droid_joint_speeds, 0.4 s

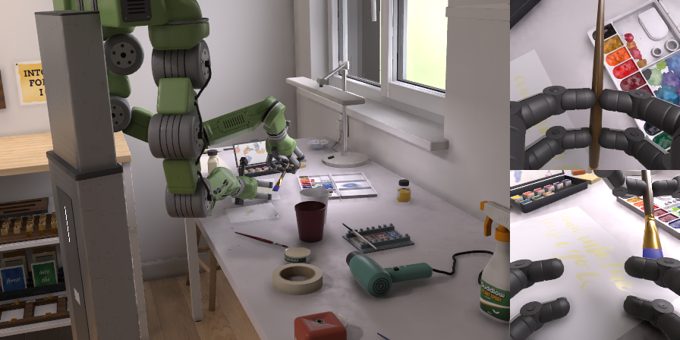R joints -49 -30 37 78 133 26 -53, 453 138 21, 78 51 -37, 55 -83 0, 46, tips 18 -31 131, 18 31 131, -18 32 130, -18 -30 130. L joints -18 -16 65 55 122 103 -74, 575 148 68, 42 32 -85, 54 -84 -5, 1, tips 18 9 129, 18 -8 129, -18 -9 129, -18 10 129. Torso joints 645. Base. Camera -527 -1574 649, 48 84 -27, 86 -51 -5

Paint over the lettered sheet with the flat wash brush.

[-0.01, 0.01, -0.01, 0.00, -0.02, 0.00, 0.02, 0.64, 0.000, 0.000, 0.000, 0.000, 0.000, 0.000, 0.000, -0.003, 0.003, 0.000, -0.003, 0.003, 0.05, 0.05, -0.12, -0.03, 0.08, -0.15, 0.07, 1.00, 0.000, 0.000, 0.000, 0.000, 0.000, 0.000, 0.000, 0.000, 0.000, 0.000, 0.000, 0.000, 0.000, 0.000, 0.000, 0.000]
